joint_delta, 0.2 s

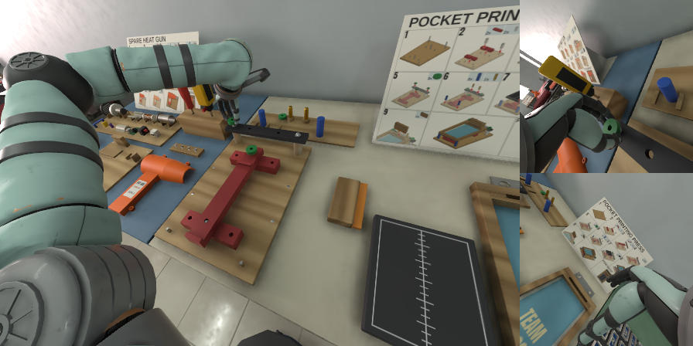R joints 108 91 -62 106 124 -89 51, 540 -272 1085, 0 0 -100, 94 34 0, 81, tips 13 -10 103, 18 89 104, 3 90 105. L joints 123 89 -110 101 109 -110 145, 545 454 949, 0 1 -100, -25 -97 -1, 22, tips 14 -21 104, 20 -55 105, 6 -56 105. Torso joints 144. Base. Head 36 35. Camera 201 52 1252, 49 49 -72, 57 -81 -16

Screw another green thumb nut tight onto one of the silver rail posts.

Rt500500500i500500500m500500500 L493509507505488519472485t501487497i499507498m500506498
